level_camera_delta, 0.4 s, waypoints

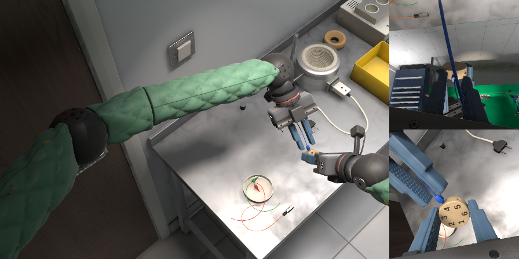R 254 1004 534, -41 70 59, 91 36 21, 39. L 233 976 562, 39 72 -57, 90 -17 40, 20. Camera 1190, -5 85 53, 100 6 0

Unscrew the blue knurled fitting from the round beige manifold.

R500500500500500500490 L503508495506510492496
